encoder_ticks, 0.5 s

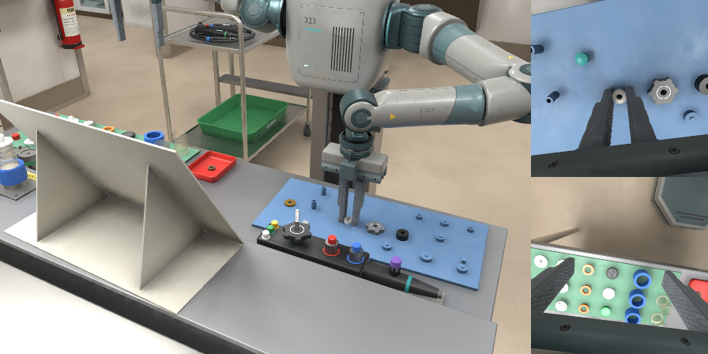R joints 22 114 -2 123 -60 95 -151, 344 -496 1131, 0 0 -100, 0 100 0, 128. L joints 87 45 -93 111 86 -86 65, 568 223 871, 1 0 -100, 2 100 0, 19. Torso joints 658. Base. Camera 1447 462 1520, -76 -39 -52, -45 89 -1
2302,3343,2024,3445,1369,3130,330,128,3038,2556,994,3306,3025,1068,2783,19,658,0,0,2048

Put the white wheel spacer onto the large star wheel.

2303,3342,2023,3445,1368,3131,330,128,3081,2557,1021,3309,3073,1025,2784,0,658,0,0,2048
